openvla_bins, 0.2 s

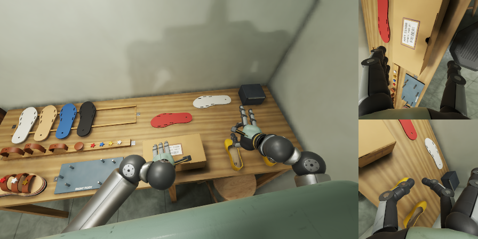R 236 51 720, -22 -15 96, 36 -93 -6, 15, tips 0 -17 145, 23 103 129, 0 15 147, -23 103 129. L -55 174 685, -3 11 99, 27 96 -10, 126, tips 0 76 145, 23 -74 147, 0 -74 147, -23 -74 147. Base. Head -10 56. Camera 1630, 0 -56 -83

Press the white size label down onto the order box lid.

127 128 128 128 128 128 30 128 128 128 128 128 128 128 128 128 128 128 128 93 116 125 141 130 103 255 128 128 128 128 128 128 128 128 128 128 128 128 128 128 128 128 128
